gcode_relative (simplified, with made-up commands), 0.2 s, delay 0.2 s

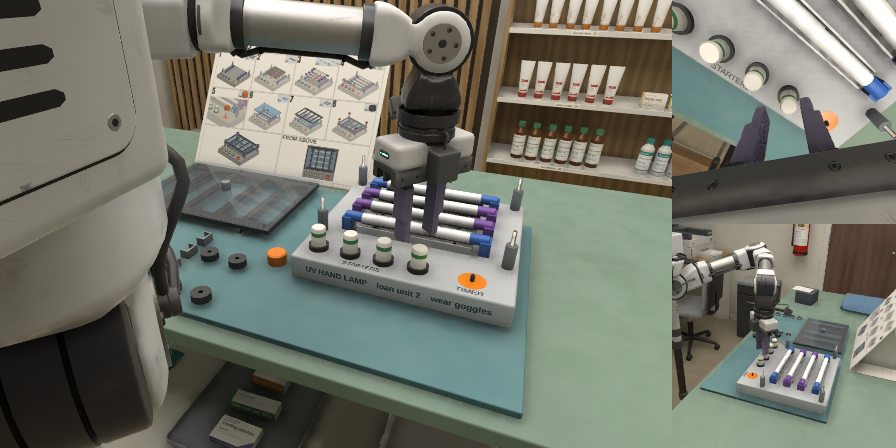R 658 -96 113, 0 0 -100, 76 -65 0, 33. Base. Camera 145 -184 394, 82 32 -48, 36 -93 1

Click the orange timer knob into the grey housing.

G91 G1 X0.4 Y46.8 Z-3.2 A-0.1 B-0.1 C2.2 S39.5
